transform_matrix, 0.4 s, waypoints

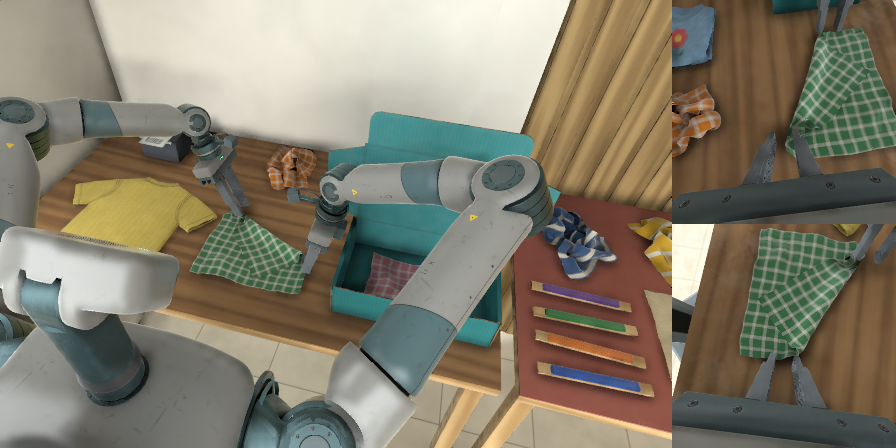R 539 -87 25, -3 26 -97, 100 0 -3, 30. L 674 141 27, -4 -37 -93, -100 1 4, 29. Base. Camera -125 -287 840, 70 15 -70, 24 -97 3
right matrix: 0.007 1.000 -0.025 0.539 0.965 0.000 0.261 -0.087 0.261 -0.026 -0.965 0.025; gripper: 0.030
left matrix: 0.003 -0.999 -0.038 0.674 -0.928 0.011 -0.372 0.141 0.372 0.037 -0.928 0.027; gripper: 0.029
base: 0.000 0.000 0.000

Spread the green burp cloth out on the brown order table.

right matrix: 0.003 1.000 -0.012 0.537 0.977 0.000 0.212 -0.090 0.212 -0.013 -0.977 0.055
left matrix: 0.010 -0.999 -0.031 0.665 -0.952 0.000 -0.305 0.148 0.305 0.032 -0.952 0.060
